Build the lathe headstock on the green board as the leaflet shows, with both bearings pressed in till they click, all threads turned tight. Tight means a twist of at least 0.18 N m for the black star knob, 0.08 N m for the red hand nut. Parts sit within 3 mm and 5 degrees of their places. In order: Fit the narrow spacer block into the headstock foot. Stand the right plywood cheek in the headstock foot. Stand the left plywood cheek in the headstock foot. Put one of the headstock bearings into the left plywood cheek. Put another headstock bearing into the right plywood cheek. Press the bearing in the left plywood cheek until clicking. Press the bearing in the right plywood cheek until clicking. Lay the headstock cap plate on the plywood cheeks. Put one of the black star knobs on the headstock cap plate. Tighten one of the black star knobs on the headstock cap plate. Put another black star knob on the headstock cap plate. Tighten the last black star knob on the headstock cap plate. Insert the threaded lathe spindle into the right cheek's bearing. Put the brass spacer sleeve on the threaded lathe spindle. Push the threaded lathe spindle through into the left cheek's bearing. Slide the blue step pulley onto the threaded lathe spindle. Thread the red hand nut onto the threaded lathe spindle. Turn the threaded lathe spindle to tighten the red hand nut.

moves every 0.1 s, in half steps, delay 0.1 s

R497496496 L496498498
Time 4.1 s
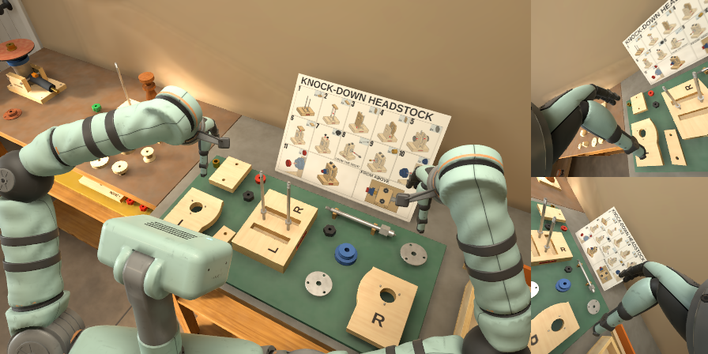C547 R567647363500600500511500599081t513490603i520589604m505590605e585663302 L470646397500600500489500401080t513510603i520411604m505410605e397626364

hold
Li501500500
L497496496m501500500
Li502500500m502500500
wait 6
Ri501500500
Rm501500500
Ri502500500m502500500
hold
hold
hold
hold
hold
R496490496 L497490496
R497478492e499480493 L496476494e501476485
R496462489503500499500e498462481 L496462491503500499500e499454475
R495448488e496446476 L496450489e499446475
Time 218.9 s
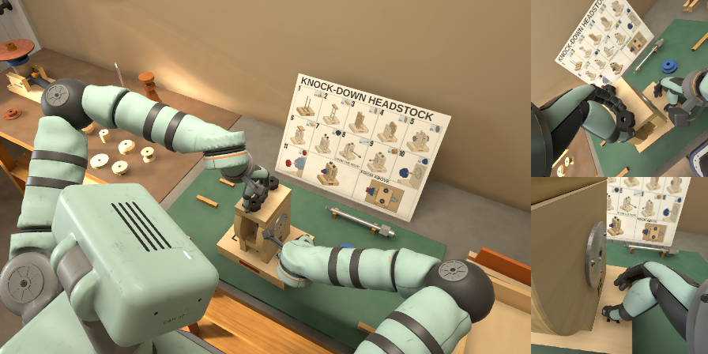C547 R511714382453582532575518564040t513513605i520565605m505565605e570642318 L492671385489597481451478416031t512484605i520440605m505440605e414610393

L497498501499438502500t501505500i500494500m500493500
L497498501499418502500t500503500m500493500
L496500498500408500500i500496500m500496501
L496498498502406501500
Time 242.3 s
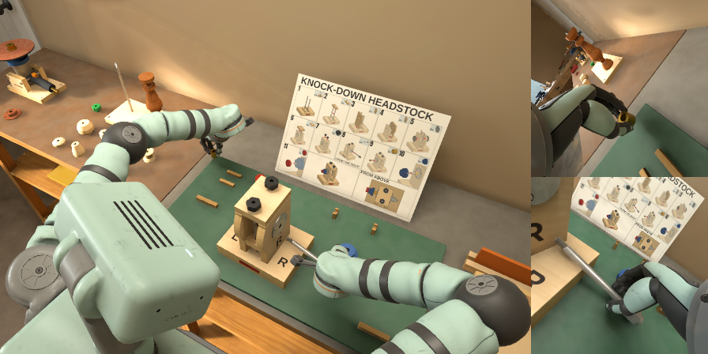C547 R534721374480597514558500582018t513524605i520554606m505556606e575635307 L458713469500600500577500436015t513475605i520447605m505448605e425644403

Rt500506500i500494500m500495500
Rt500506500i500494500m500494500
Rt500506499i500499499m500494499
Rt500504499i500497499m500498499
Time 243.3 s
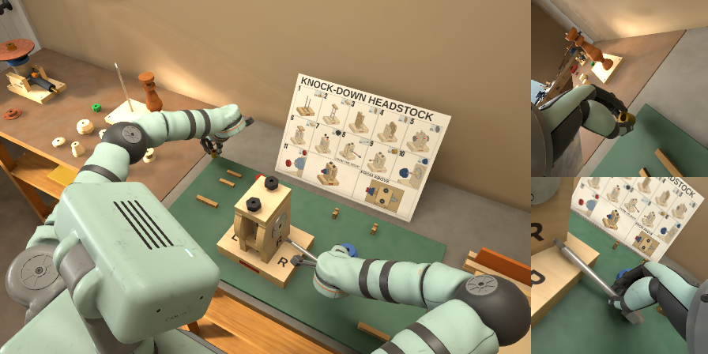C547 R534721374480597514558500582007t512530605i520549606m505550605e575635307 L458713469500600500577500436015t513475605i520447605m505448605e425644403

hold
Lt501489497
Ri499498499
Rm500494497
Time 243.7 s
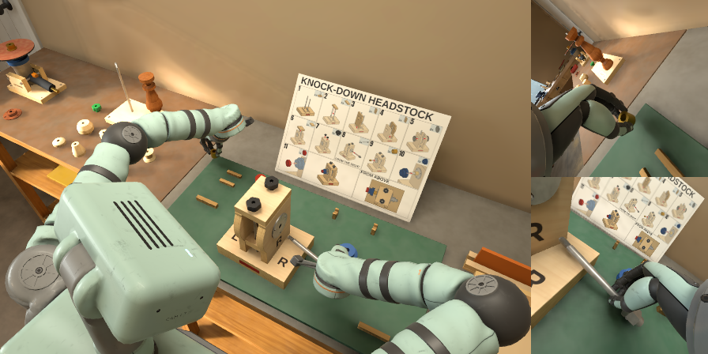C547 R534721374480597514558500582007t513531604i519552606m504550606e575635307 L458713469500600500577500436015t513475605i520447605m505448605e425644403

hold
Rt501512495i499498499
hold
hold
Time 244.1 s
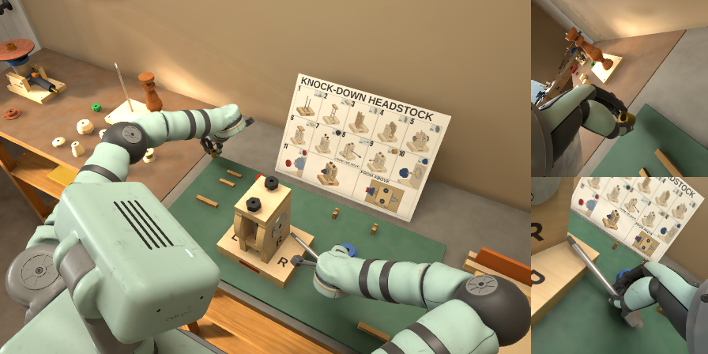C547 R534721374480597514558500582007t513533604i518553606m504551606e575635307 L458713469500600500577500436015t513475605i520447605m505448605e425644403

hold
R501492498
R503484495
R510472489
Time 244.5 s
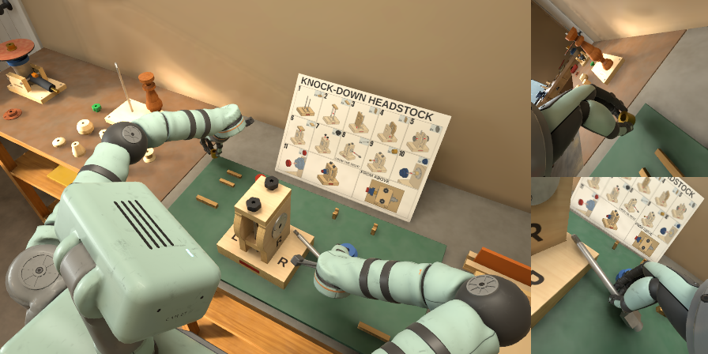C547 R535720374480597514558500582007t514533603i518554606m504551606e575635307 L458713469500600500577500436015t513475605i520447605m505448605e425644403

R516462486
R523452480
R525446477498498499500e501458458
R513444478495494493500e493452470
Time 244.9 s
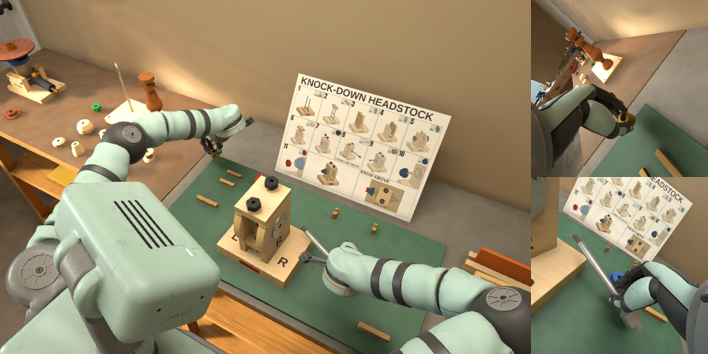C547 R539712371480597514557500582007t514533603i518554606m504551606e577630300 L458713469500600500577500436015t513475605i520447605m505448605e425643403

R500444482491492487500
R486440488489490481500
R478438491488488479500
R481450493490490484500
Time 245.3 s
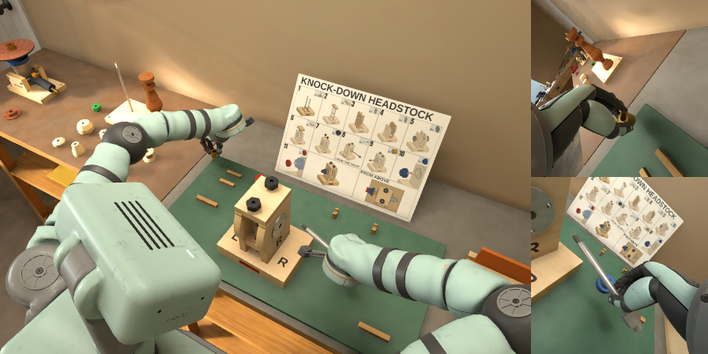C547 R540701367488599508553499585007t514533603i518554606m504551606e574619295 L458713469500600500577500436015t513475605i520447605m505448605e425644403

R489464495496494491500
R496480496497496496500
hold
hold
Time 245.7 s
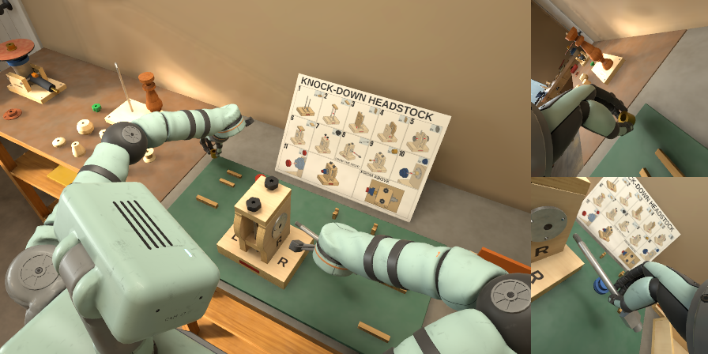C547 R537694366496600503548499588007t514533603i518554606m504551606e570612295 L458713469500600500577500436015t513475605i520447605m505448605e425644403

R498496499
hold
hold
R494494499501496498500
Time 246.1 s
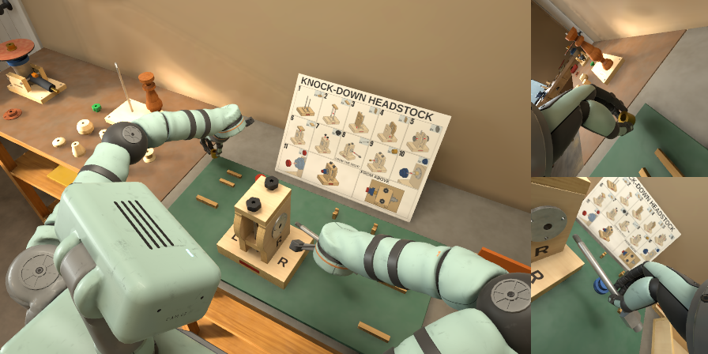C547 R537694366496600503548500588007t514533603i518554606m504551606e570612295 L458713469500600500577500436015t513475605i520447605m505448605e425644403

R490496502499490497500
R487496504497484496500
R484496505496482494500
R484496505498484495500
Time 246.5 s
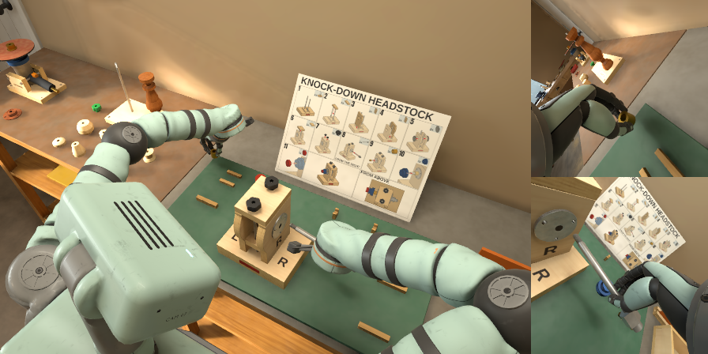C547 R536694367498600501541500591007t514533603i518554606m504551606e570612296 L458713469500600500577500436015t513475605i520447605m505448605e425644403

R487496503499488497500
R491496500
hold
R499496497500500500500
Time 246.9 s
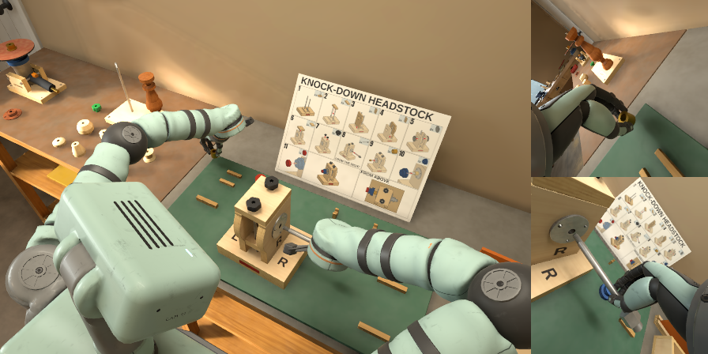C547 R533694368500600500533500594007t514533603i518554606m504551606e569611298 L458713469500600500577500436015t513475605i520447605m505448605e425644403

hold
hold
R496496500
R493496501
R489496504
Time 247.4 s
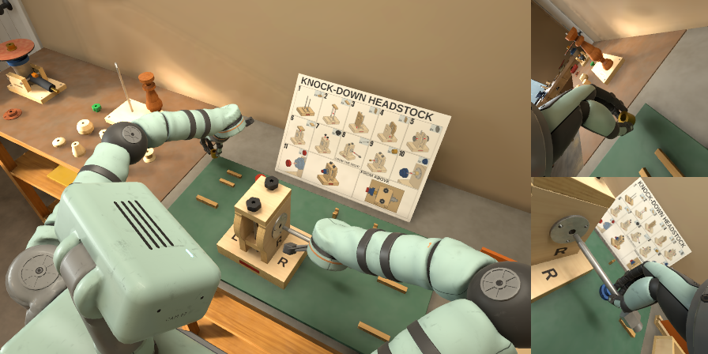C547 R533694368500600500533500594007t514533603i518554606m504551606e568611298 L458713469500600500577500436015t513475605i520447605m505448605e425644403

R488496505498500499500
R489496504
R489494504
R489496504
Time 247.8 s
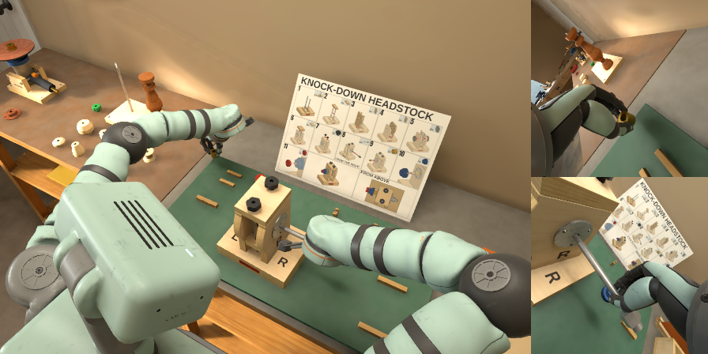C547 R531694370501600499533501594007t514533603i518554606m504551606e567611301 L458713469500600500577500436015t513475605i520447605m505448605e425644403

R490496502
Lt501489496m500504499
hold
R498496499
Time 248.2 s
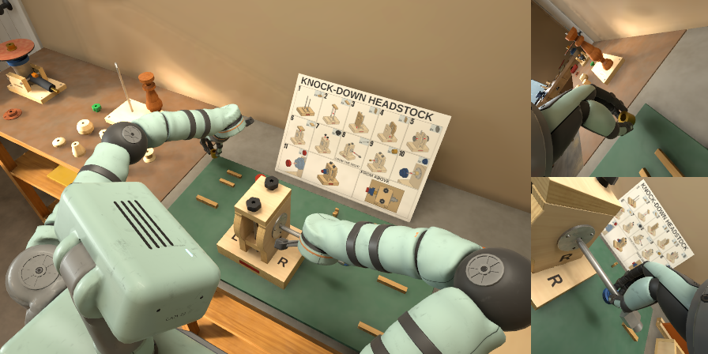C547 R529694371501600499533501594007t514533603i518554606m504551606e566611303 L458713469500600500577500436015t513475604i520446605m505448606e425644403

hold
hold
R496496500
R493496501 Lm500506498
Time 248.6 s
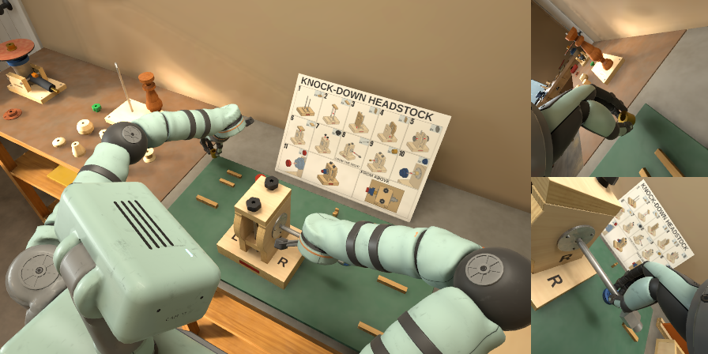C547 R529694371501600499533501594007t514533603i518554606m504551606e566611303 L458713469500600500577500436015t513474604i520446605m505448606e425644403

R490496502
R489496504
R488496505
R486496506
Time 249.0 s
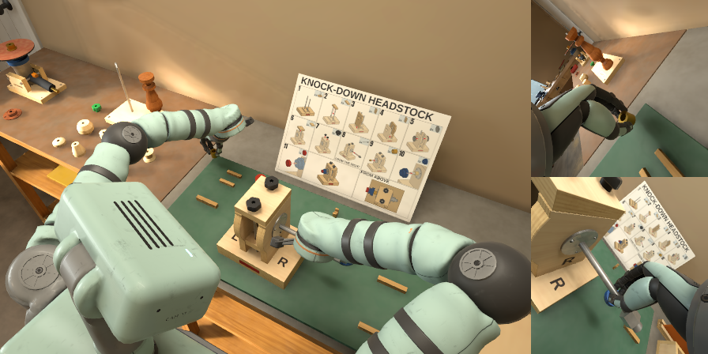C547 R527694372501600499533501594007t514533603i518554606m504551606e565611305 L458713469500600500577500436015t513474604i520446605m505448606e425644403

R483496507
R482494509
R482494509
R485496508
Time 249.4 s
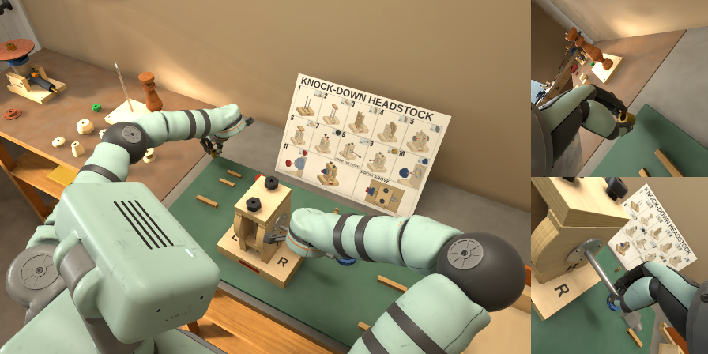C547 R524694374501600499533501594007t514533603i518554606m504551606e562611308 L458713469500600500577500436015t513474604i520446605m505448606e425644403

R491496504502500501500
R496496498
hold
hold
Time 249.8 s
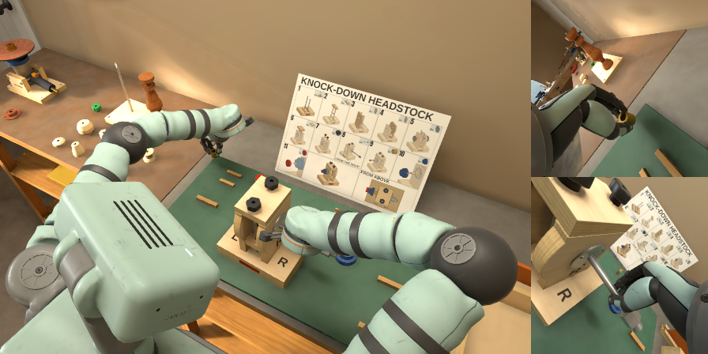C547 R522694375500600499533500594007t514533603i518554606m504551606e561611310 L458713469500600500577500436015t513474604i520446605m505448606e425644403

hold
hold
R492496503
R487496507
R482494509
